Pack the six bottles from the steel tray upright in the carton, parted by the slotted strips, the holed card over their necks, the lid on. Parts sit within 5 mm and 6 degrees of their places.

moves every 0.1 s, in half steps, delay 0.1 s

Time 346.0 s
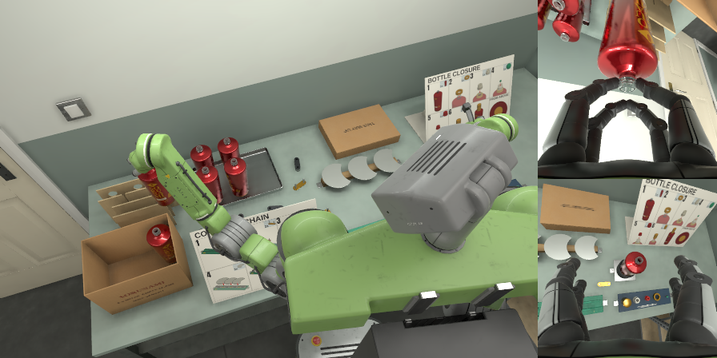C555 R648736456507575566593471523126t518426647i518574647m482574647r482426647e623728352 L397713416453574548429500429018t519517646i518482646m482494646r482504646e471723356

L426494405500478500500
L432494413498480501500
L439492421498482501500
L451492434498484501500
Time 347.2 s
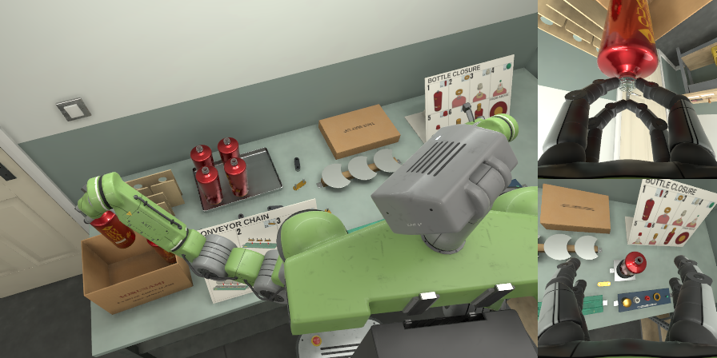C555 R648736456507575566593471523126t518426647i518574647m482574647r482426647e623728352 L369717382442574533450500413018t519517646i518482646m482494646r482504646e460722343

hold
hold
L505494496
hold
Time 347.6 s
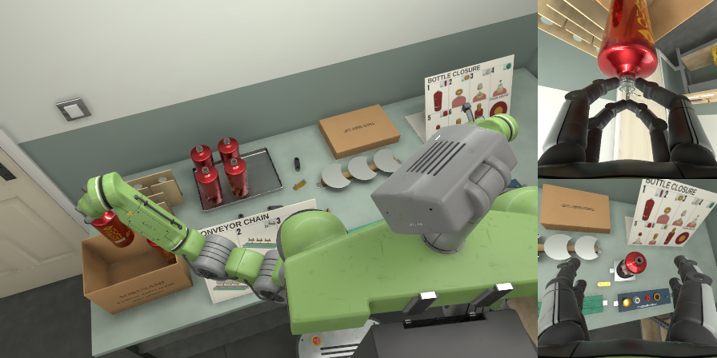C555 R648736456507575566593471523126t518426647i518574647m482574647r482426647e623728352 L369717382442574533451500413018t519516645i518482646m482494646r482504646e460722343

L507494496
hold
Li501529486
Li501529486
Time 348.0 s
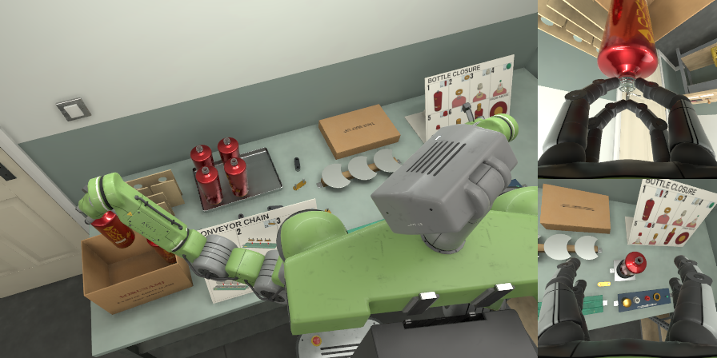C555 R648736456507575566593471523126t518426647i518574647m482574647r482426647e623728352 L370717382442574533451500413018t519516645i518482646m482494646r482504646e460722343

Li501529486
L505508496i501529486
L503534497i501529486
L503564497t499480491i502529487
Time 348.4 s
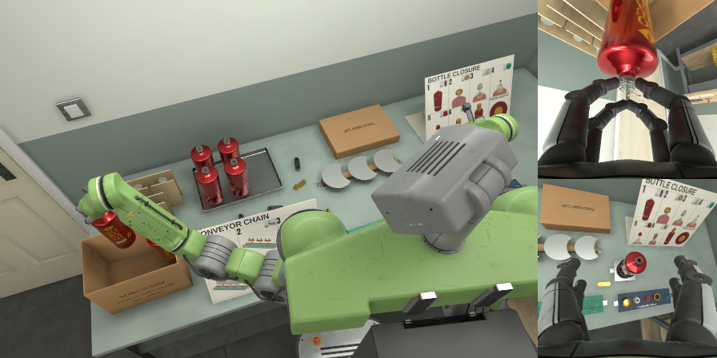C555 R648736456507575566593471523126t518426647i518574647m482574647r482426647e623728352 L370718382442574533451500413018t519516645i518482646m482494646r482504646e461723343

L504582499i502529486
L504592499i502529486
L504594499i502529486
L504594499i502529486
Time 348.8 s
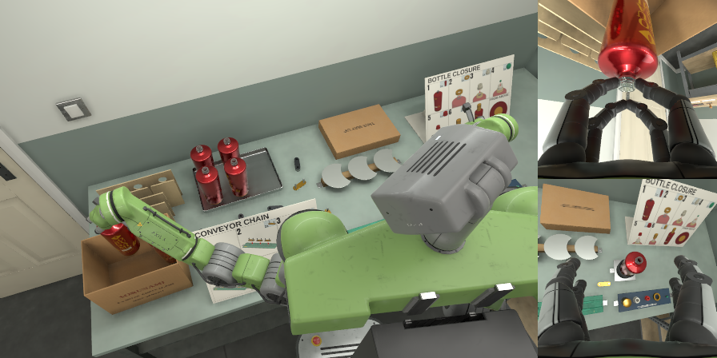C555 R648736456507575566593471523126t518426647i518574647m482574647r482426647e623728352 L369735382442575533451500413018t518516645i518482646m482494646r482504646e466732341

L506594500i502529486
L504590499i502529486
L504580499i502529486
L503568497i502529486
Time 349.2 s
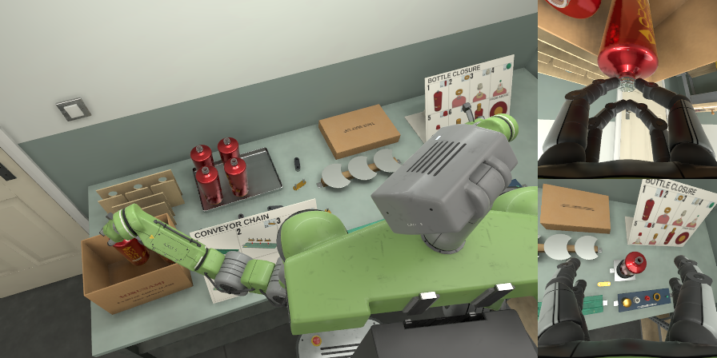C555 R648736456507575566593471523126t518426647i518574647m482574647r482426647e623728352 L369756383442575533450500413018t518516645i518482646m482494646r482504646e472742340

L504560499i502529486
L505548496i501529486
L505534496i501529486
L505518496i501529486
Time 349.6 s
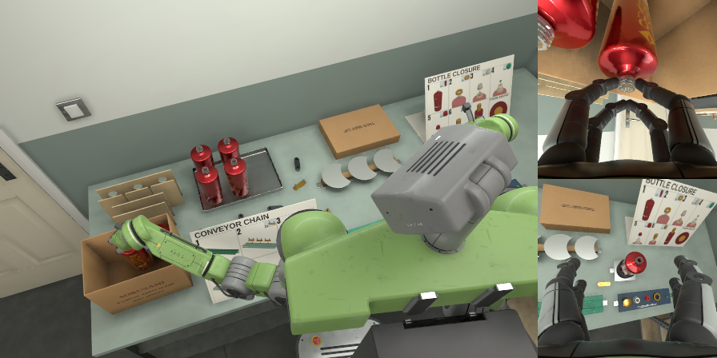C555 R648736456507575566593471523126t518426647i518574647m482574647r482426647e623728352 L369770383442575533450500413018t518516645i518482646m482494646r482504646e475747338

Li501529486
Li501529486
Li501529486
Li501529486
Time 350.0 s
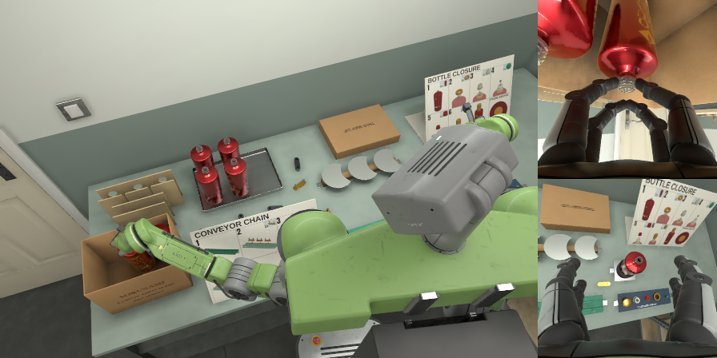C555 R648736456507575566593471523126t518426647i518574647m482574647r482426647e623728352 L370773383442574533451500413018t518516645i518482646m482494646r482504646e476747338

L502500499t500490496i501516494m500515492r500483491
Lt501500500i500501500m500501500r500499500
L504498499501500502500t500501500i500499500m500499500r500501500
Lt500501500i500498500m500499500r500502500
Lt500501499i500498499m500499499r500502499
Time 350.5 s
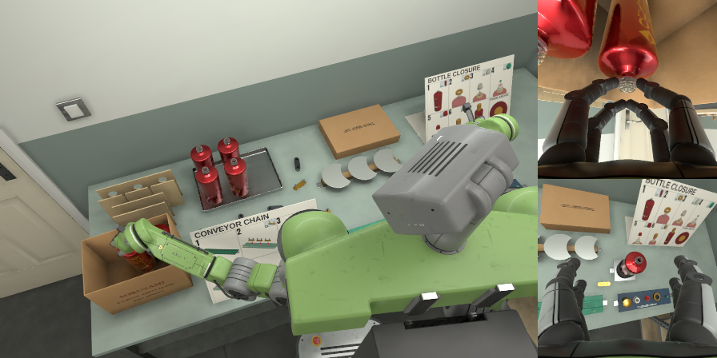C555 R648736456507575566593471523126t518426647i518574647m482574647r482426647e623728352 L369773383442574533451500413022t519519646i518481647m482492647r482506647e476748338

L502500499t500502499i500497499m500498499r500502499
Lt500508500i500493500m500488500r500511500
Lt500509501i500495501m500485501r500516501
Lt500505501i500498501
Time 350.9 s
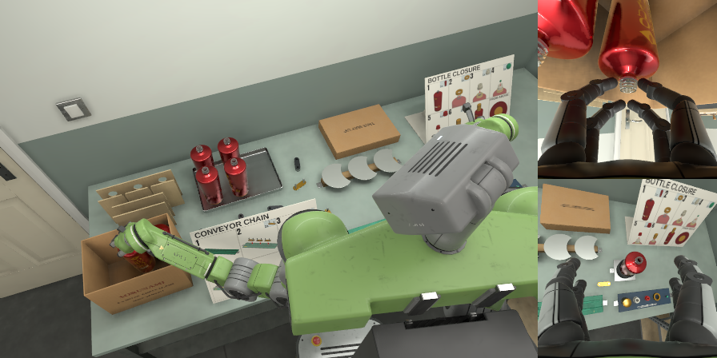C555 R648736456507575566593471523126t518426647i518574647m482574647r482426647e623728352 L369773383441574534451500413029t518523645i518477646m482488646r482510646e476748338

Lt500500501i500501501r500509500
Lt500497500i500501500
Lt500496500
hold
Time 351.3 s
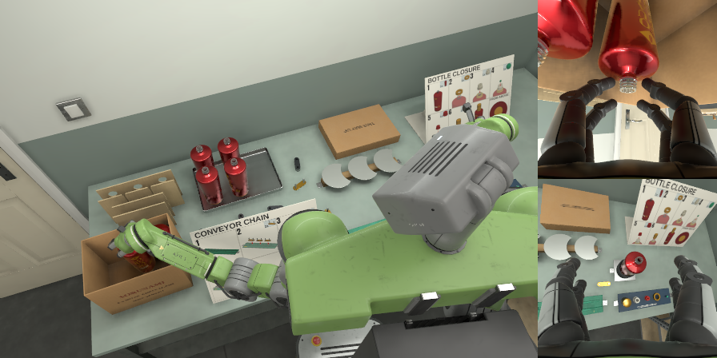C555 R648736456507575566593471523126t518426647i518574647m482574647r482426647e623728352 L369773383441574534451500413035t518526647i518475647m482477647r482523647e476748338

Lt500499500
hold
L502498499
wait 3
L503480500t500503500i500497500m500497500r500503500
L505460503500502500500
L516442512500504500500e492492507
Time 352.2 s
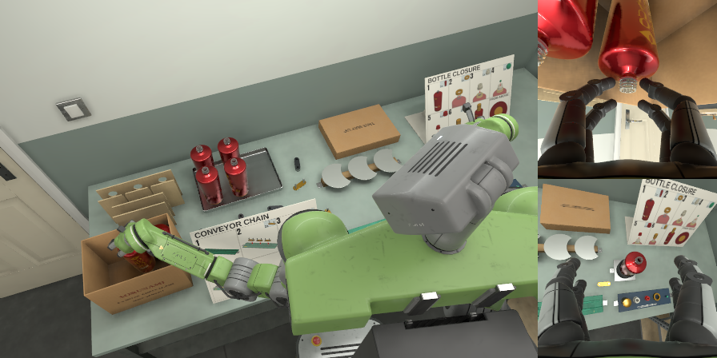C555 R648736456507575566593471523126t518426647i518574647m482574647r482426647e623728352 L369772383441574533451500413034t518525647i518475647m482476647r482525647e476747338

L528438523500506500500e498492510
L545452540499512498500e509496513
L561470555499516498500e519500516
L577490571499520498500e530510516
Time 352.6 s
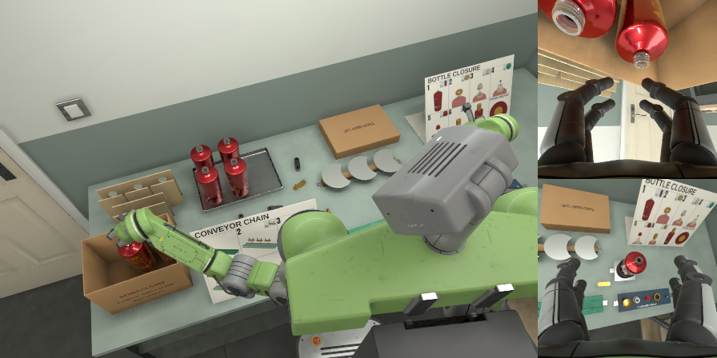C555 R648736456507575566593471523126t518426647i518574647m482574647r482426647e623729352 L375761388443574536446500416038t518527647i518473647m482474647r482527647e476746340

L586494581500522500500e534512518
L592498585500524500500e535512520
L593498586499524498500
L593496586500526497500
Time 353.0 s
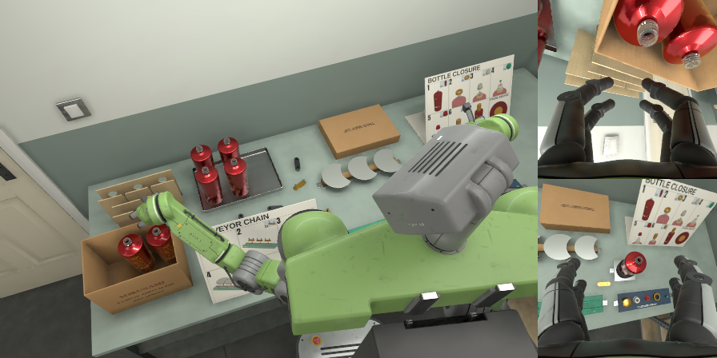C555 R648736456507575566593471523126t518426647i518574647m482574647r482426647e623729352 L392760405449574543434499424038t518527647i518473647m482473647r482527647e483748344

L593498586500526497500
L592500585502524499500
L590498586500524500500
L590498586499524498500
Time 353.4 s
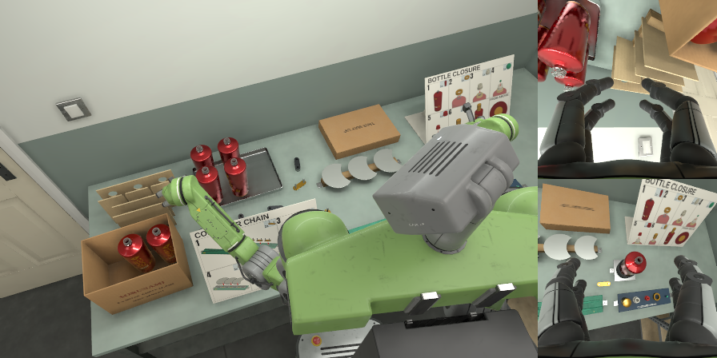C555 R648736456507575566593471523126t518426647i518574647m482574647r482426647e623729352 L411760423458575551422500437038t518527647i518473647m482473647r482527647e490749348

L592498585499526498500
L592498585500526497500
L591498583502524499500
L589498584502524499500
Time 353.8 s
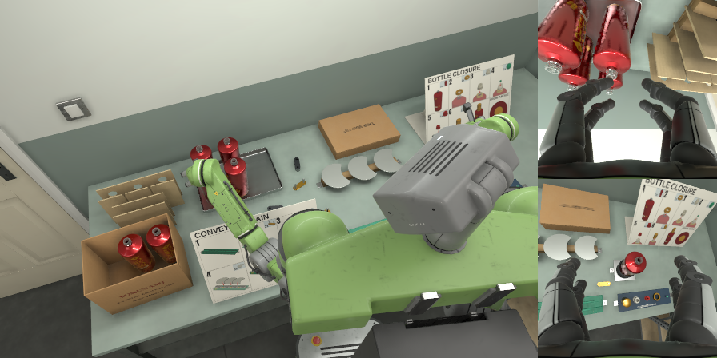C555 R648736456507575566593471523126t518426647i518574647m482574647r482426647e623729352 L430760442468576557413499451038t518527647i518473647m482473647r482527647e494748354

L588500580499524498500
L577504571499520498500
L563514557502516499500
L544528539502512499500
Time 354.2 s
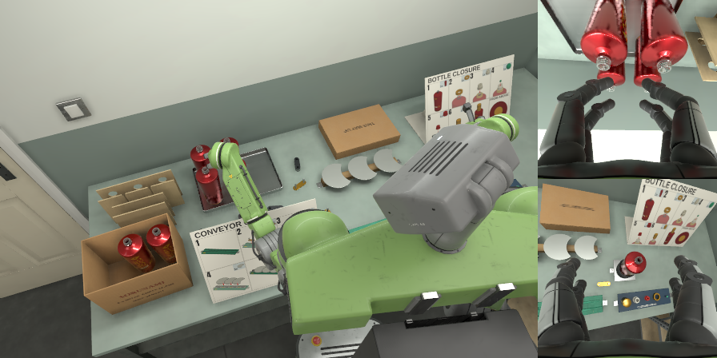C555 R648736456507575566593471523126t518426647i518574647m482574647r482426647e623729352 L448760459478577560406500466038t518527647i518473647m482473647r482527647e497746361

L528536523500508500500
L515524511
hold
L500498497503502500500
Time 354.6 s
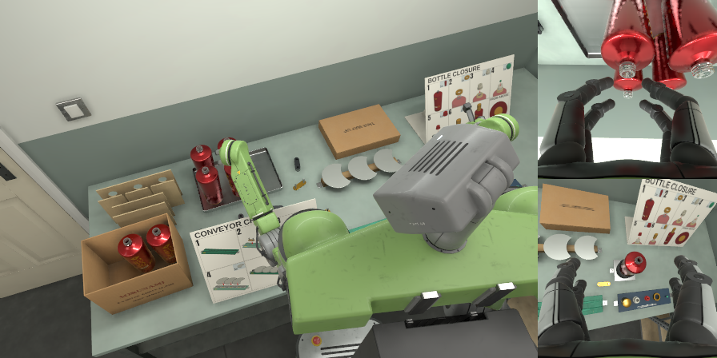C555 R648736456507575566593471523126t518426647i518574647m482574647r482426647e623729352 L455767465481577561404500471038t518527647i518473647m482473647r482527647e499747362

hold
L500498497500500500500
hold
hold
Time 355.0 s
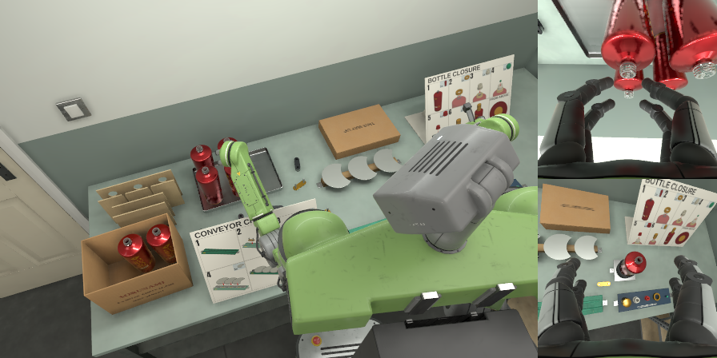C555 R648736456507575566593471523126t518426647i518574647m482574647r482426647e623729352 L455767465482576562404500472038t518527647i518473647m482473647r482527647e499747362

hold
hold
hold
L499498498
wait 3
L498508501t500495500i500505500m500506500r500495500
L497518508
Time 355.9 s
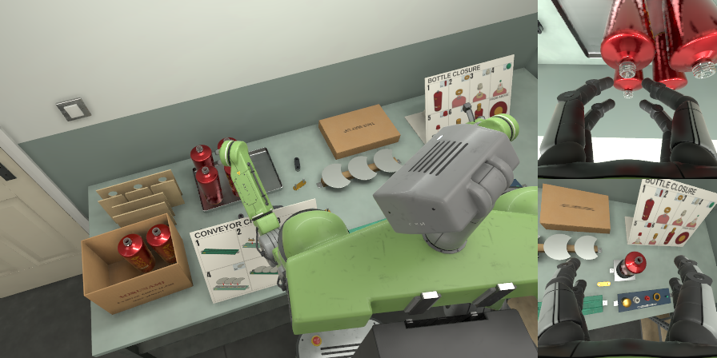C555 R648736456507575566593471523126t518426647i518574647m482574647r482426647e623729352 L455767465482576562404500472038t518527647i518473647m482474647r482527647e499747362

L498524507t500495500i500505500m500506500r500495500
L501526502t500495500i500505500m500506500r500494500
L502520499t500495500i500505500m500506500r500495500
L500514497t500495500i500505500m500506500r500494500
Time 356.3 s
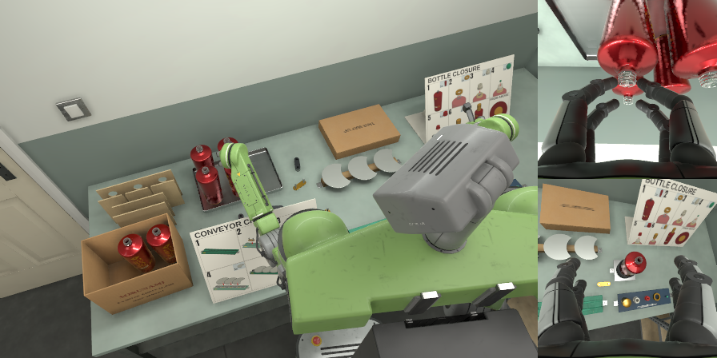C555 R648736456507575566593471523126t518426647i518574647m482574647r482426647e623729352 L455772467482576562404500472024t518519646i518479647m482481647r482520647e499748362

Lt500498500i500506500m500506500r500494500
Lt500501500i500501500m500506500r500494500
Lm500506500r500494500
Li500500499m500506500r500494500
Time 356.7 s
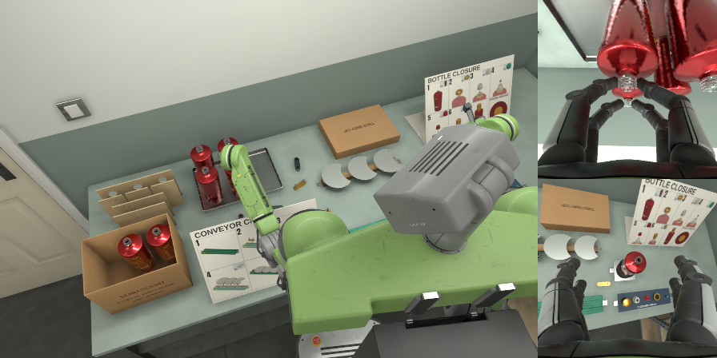C555 R649736456507575566593471523126t518426647i518574647m482574647r482426647e623729352 L455773467482576562404500472022t518519647i518481648m482488647r482513647e499748362

L500500497m500506500r500494500
Lr500494500
Lt500496499i500506499m500505498r500495498
Lt500491497i500514496m500512494r500489494
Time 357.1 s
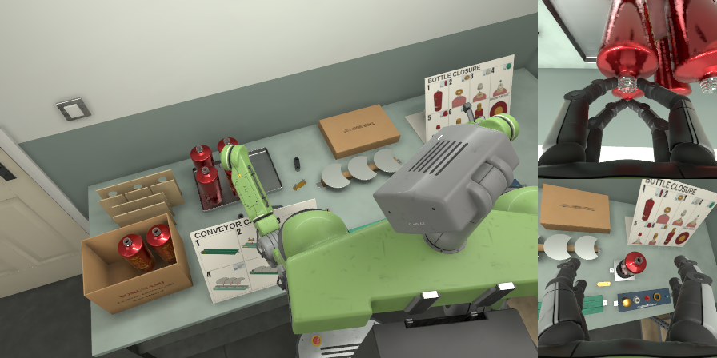C555 R648736456507575566593471523126t518426647i518574647m482574647r482426647e623729352 L455773467482576562404500472022t518519647i518480647m482494647r482507647e499749362

Lt500489496i500516494m500514492r500487492
Lt500489496i500516494m500515492r500486493
Li500516494
Lt500489496i500516494m500515493r500485493
Li500517493m500516492
Lt500488496i500518493r500484492
Lt500488495i500519492m500517491
Lr500483491
Lt500488495
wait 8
Lt500494498i500510497m500509496r500491496
L500498497503500500500t500501500i500501500m500501500r500499500
Li500499500m500499500r500501500
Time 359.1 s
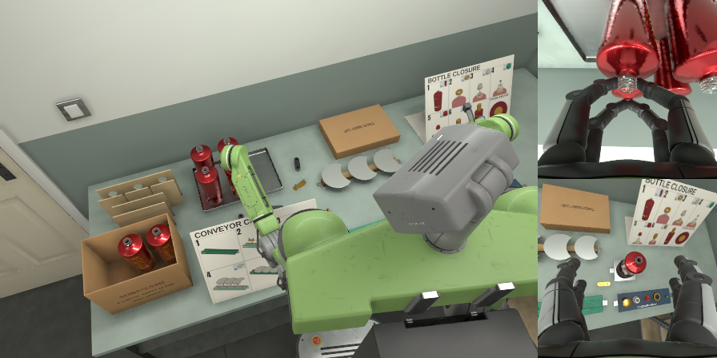C555 R648736456507575566593471523126t518426647i518574647m482574647r482426647e623729352 L455773467482576562404500472018t518517646i518483646m482495646r482506646e499749362

L500498497500500500500t500501500i500499500m500499500r500501500
Lt500501499i500498499m500498499r500502499
Lt500502499i500498499m500498499r500502499
Lt500507500i500493499m500488500r500512500
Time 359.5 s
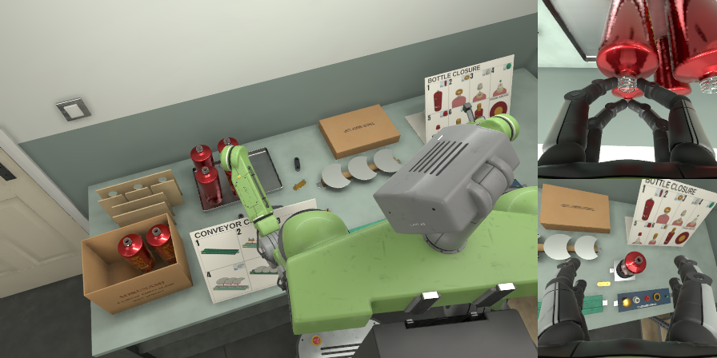C555 R648736456507575566593471523126t518426647i518574647m482574647r482426647e623729352 L454773467482576563404500472022t518519646i518480647m482493646r482509646e499749362

Lt500506501i500494500m500485501r500513501
Lt500503501i500497501m500487501r500511501
Lt500499500i500501500
Lt500498500i500503500
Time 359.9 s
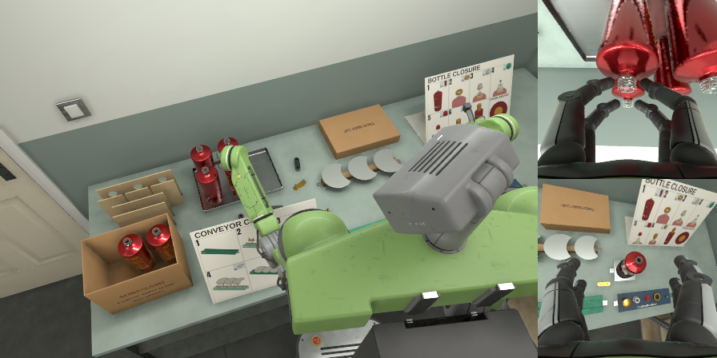C555 R648736456507575566593471523126t518426647i518574647m482574647r482426647e623729352 L454773467482576563404500472034t518525647i518475646m482480647r482520646e499749362

Li500502500
Lt500498500i500502500m500504500r500497500
L502496493t500495500i500505500m500506500r500495500
L504496489t500495500r500495500
Lt500495500i500505500m500506500r500495500
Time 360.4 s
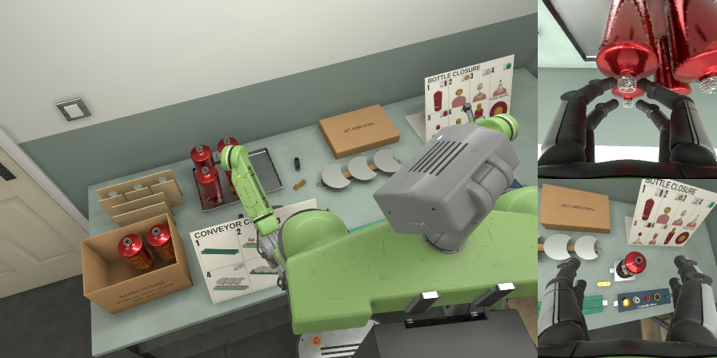C555 R648736456507575566593471523126t518426647i518574647m482574647r482426647e623729352 L455773466482576563404500472027t518521647i518478646m482480647r482520647e500749361

Lt500495500i500501500m500506500r500495500
L500498497t500500499i500499500m500506500r500495500
Lm500506500r500495500
Lt500501500i500501500m500506500r500495500
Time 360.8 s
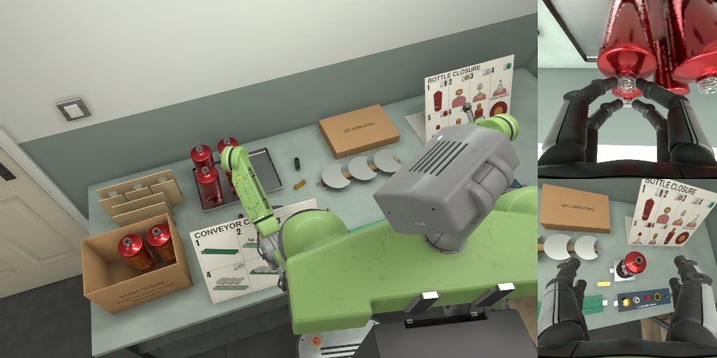C555 R648736456507575566593471523126t518426647i518574647m482574647r482426647e623729352 L455773465482576563404500472022t518518647i518479647m482487647r482514647e500749361

Lm500506500r500495500
Lm500505500r500495500
Lr500495500
Lt500495498i500507498m500507497r500495498
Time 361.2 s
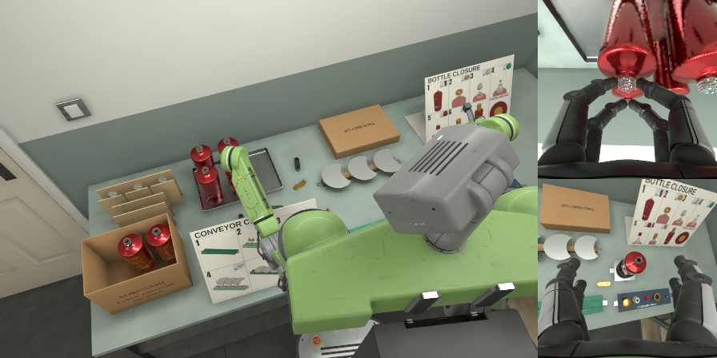C555 R648736456507575566593471523126t518426647i518574647m482574647r482426647e623729352 L455773465482576563404500472024t518519647i518479647m482493647r482509647e500749361

Lt500486495i500519493m500518490r500483491
Lt500479491i500529487m500528483r500474484
Lt500478490i500532484m500530480r500471482
hold
Lm500529481
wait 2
L500482497
L500464497
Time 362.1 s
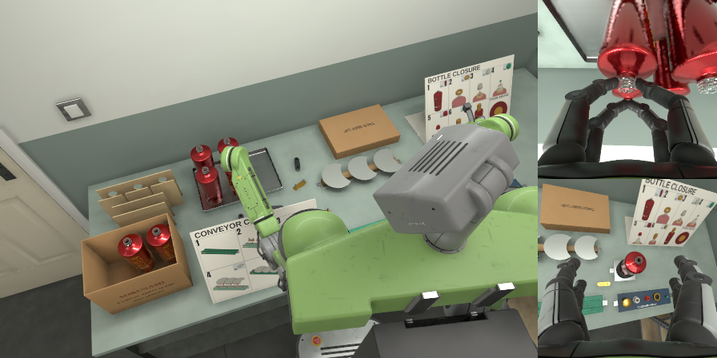C555 R648736456507575566593471523126t518426647i518574647m482574647r482426647e623729352 L455773465482576563404500472018t518516646i518482646m482496646r482506646e500749361

L502434499
L503406497500500500500
L502382496
L502368496e480450541
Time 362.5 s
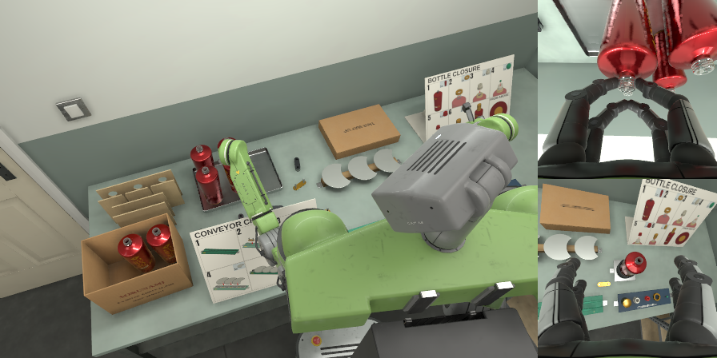C555 R648736457507575566593471523126t518426647i518574647m482574647r482426647e623729352 L455763465482576562404500472018t518516646i518482646m482496646r482506646e499746363

L496364493e474446544
L490364488500498500500
L480368480500494500500
L471374472499492498500
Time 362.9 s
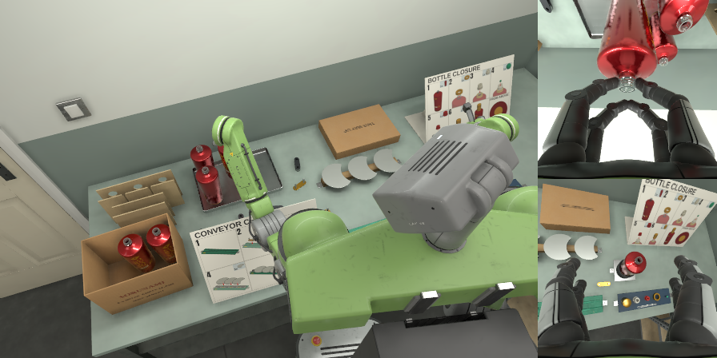C555 R648736456507575566593471523126t518426647i518574647m482574647r482426647e623729352 L454737464481576562404500471018t519516646i518482646m482496646r482506646e494736371

L457396460499490498500
L447420448500488500500
L435452437500484500500
L423472429500482500500
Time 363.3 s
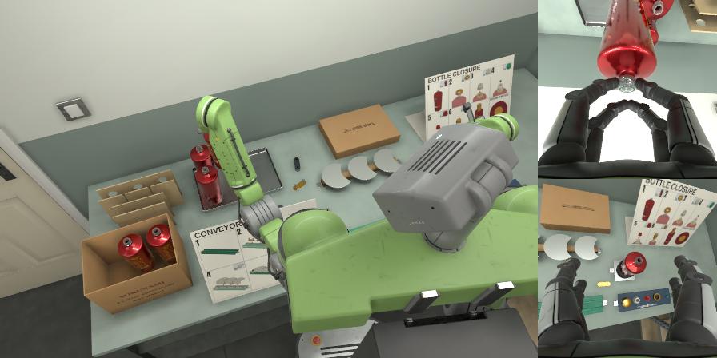C555 R648736456507575566593471523126t518426647i518574647m482574647r482426647e623729352 L445716457477576561406500465018t519516646i518482646m482496646r482506646e488723373

L415488423500480500500
L411492419500478500500
L407494414498476501500
L406494412498476501500
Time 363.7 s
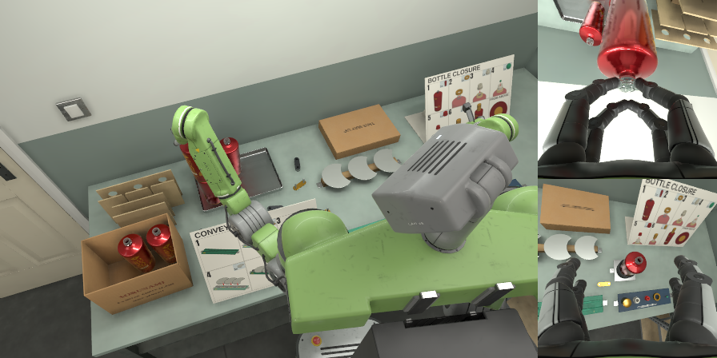C555 R648736456507575566593471523126t518426647i518574647m482574647r482426647e623729352 L427713442469576557412501452018t518516646i518482646m482496646r482506646e481722367

L406496412498476501500
L406494412500476500500
Re500498503 L406494412500476500500e455496473
L406494410498476501500
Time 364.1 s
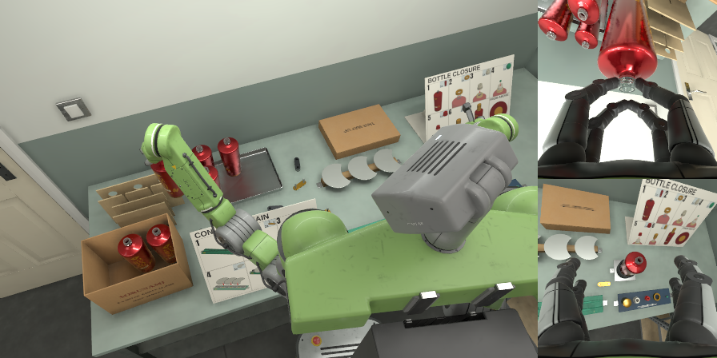C555 R648736456507575566593471523126t518426647i518574647m482574647r482426647e623729352 L406713425460576551422501438018t518516646i518482646m482496646r482506646e473721360

L407494411498476501500
L407494411500476500500
L407492414501478502500
L407492414500476503500
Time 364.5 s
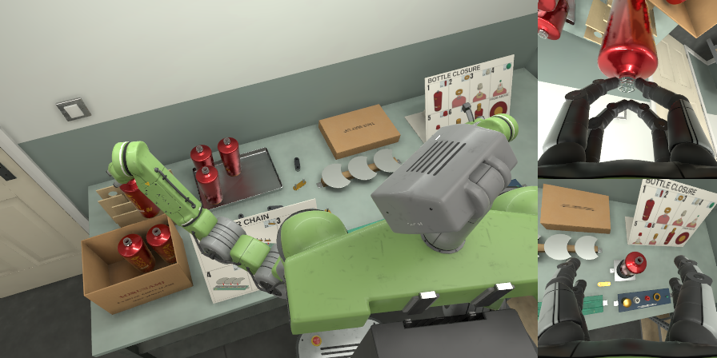C555 R648736456507575566593471523126t518426647i518574647m482574647r482426647e623728352 L385713406453577543433501426018t518516646i518482646m482496646r482506646e464719353

L411494416500476503500
L416494419498478501500
L423492426500480500500
L431492436501482502500
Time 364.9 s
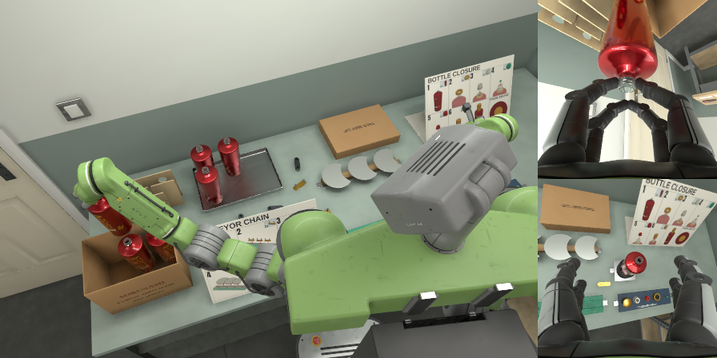C555 R648736456507575566593471523126t518426647i518574647m482574647r482426647e623728352 L365714389446577535446500416018t518516646i518482646m482496646r482506646e455714347

L444492445500484503500
L455492454500488503500
L470492468500490503500
L482496479
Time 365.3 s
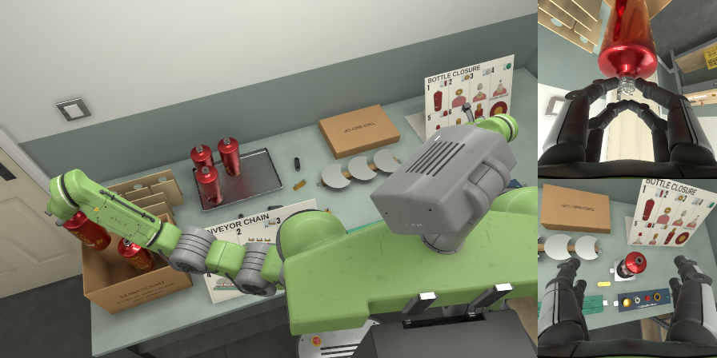C555 R648736456507575566593471523126t518426647i518574647m482574647r482426647e623728352 L351713377443577529455500410018t518516646i518482646m482496646r482506646e449709343

L492508488500496500500
L498518491
L500516494
hold
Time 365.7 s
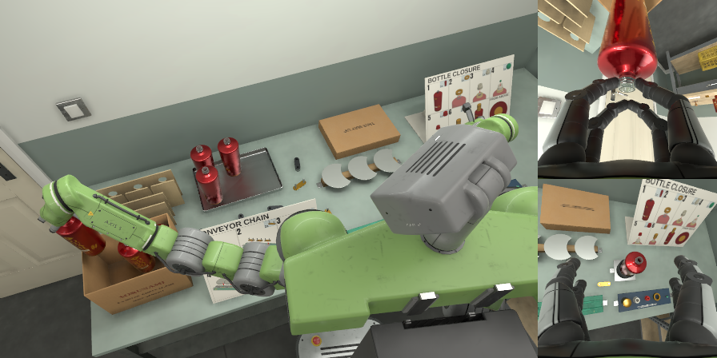C555 R648736456507575566593471523126t518426647i518574647m482574647r482426647e623728352 L348716374442577527458500409018t518516646i518482646m482496646r482506646e448709341

hold
hold
hold
hold
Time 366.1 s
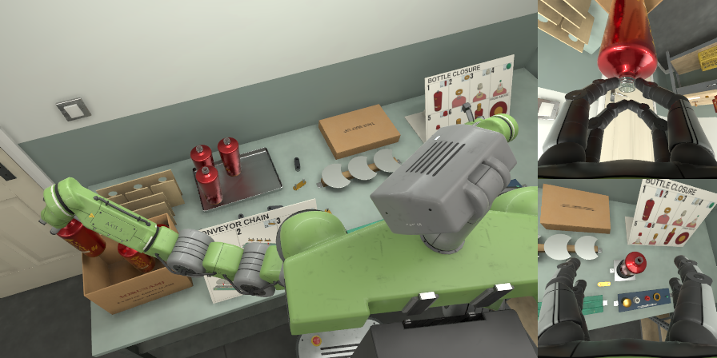C555 R648736456507575566593471523126t518426647i518574647m482574647r482426647e623728352 L347717374441577527458500409018t518516646i518482646m482496646r482506646e448710341

L509492498
hold
hold
L506492498
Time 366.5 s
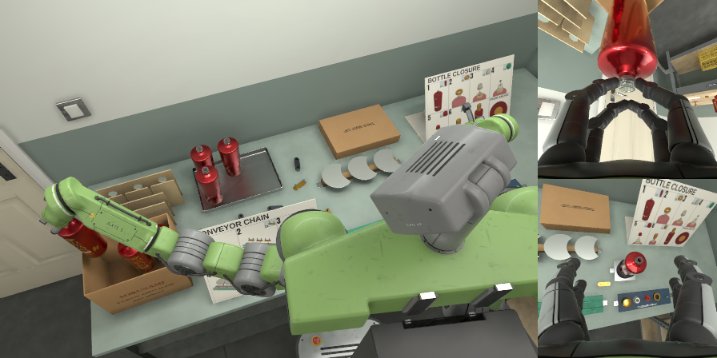C555 R648736456507575566593471523126t518426647i518574647m482574647r482426647e623728352 L348717374441576527458500409018t518516646i518482646m482496646r482506646e448710341

hold
hold
L506522498
L503550497
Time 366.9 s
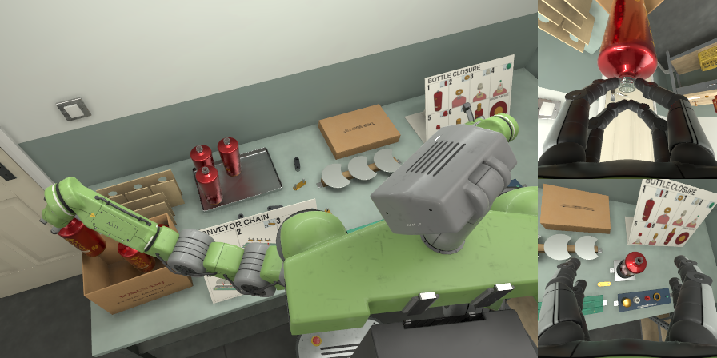C555 R648736456507575566593471523126t518426647i518574647m482574647r482426647e623728352 L348717374441576527458500409018t518516646i518482646m482496646r482506646e448710341

L503580497
L502586499
L502596499
L502594499
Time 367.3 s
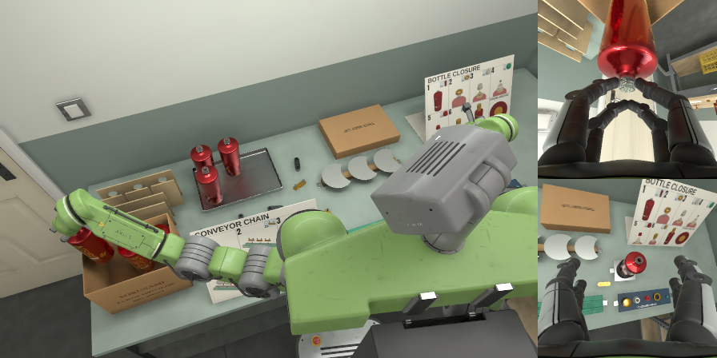C555 R648736456507575566593471523126t518426647i518574647m482574647r482426647e623728352 L348732374442577527458500409018t518516646i518482646m482496646r482506646e451719341

L502592499
L504592499
L504584499
L504574499
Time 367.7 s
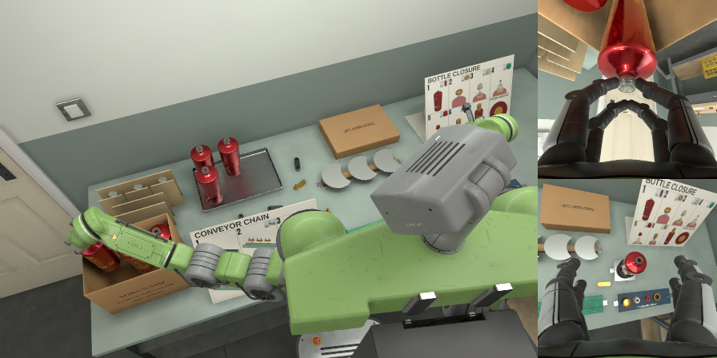C555 R648736456507575566593471523126t518426647i518574647m482574647r482426647e623728352 L347753375442577527458500409018t518516646i518482646m482496646r482506646e455728340

L503562497
L505554496
L505542496
L506526498
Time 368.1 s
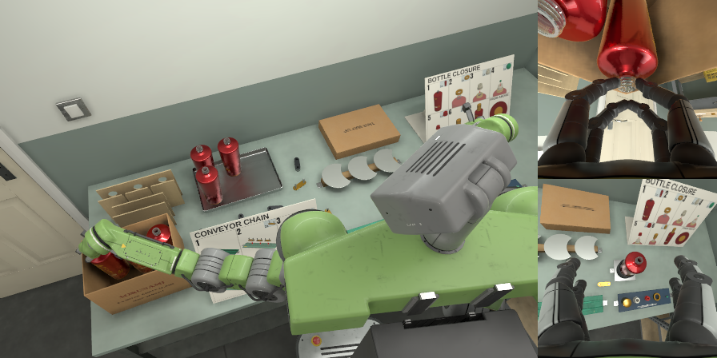C555 R648736456507575566593471523126t518426647i518574647m482574647r482426647e623728352 L347767375442577527458500409018t518516646i518482646m482496646r482506646e458734339

L506508498
L506498498i501531484
Li501531484
L503496497i501531484
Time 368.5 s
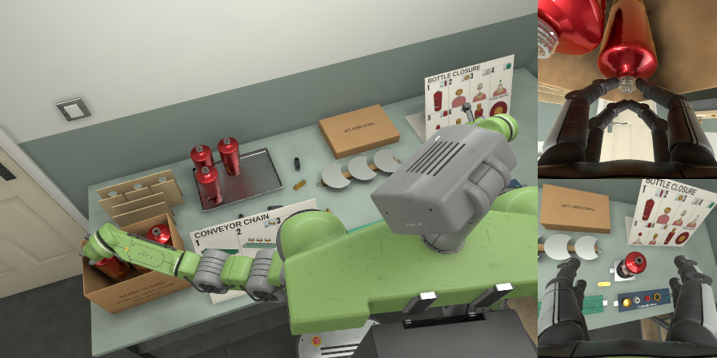C555 R648736456507575566593471523126t518426647i518574647m482574647r482426647e623728352 L347773375441576527458500409018t518516646i518482646m482496646r482506646e458735339

L502500499t500484493i501524489m500523487r500478488
L502498499501500502500t500494498i500509497m500508496r500492496
Lt500501500i500499500m500499500r500501500
L505498496t500501500i500499500m500499500r500501500
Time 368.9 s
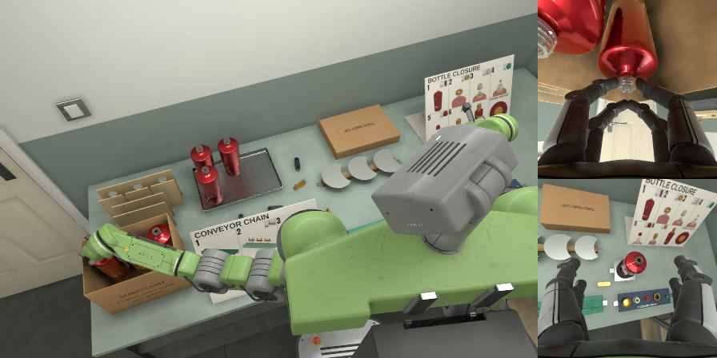C555 R648736456507575566593471523126t518426647i518574647m482574647r482426647e623728352 L347773375441576527458500409019t518517646i518482647m482496646r482507646e458735339

Lt500502500i500499500m500499500r500501500
Lt500502500i500499500m500498500r500502500
Lt500505500i500495500m500493500r500507500
Lt500507500i500491499m500485500r500514500
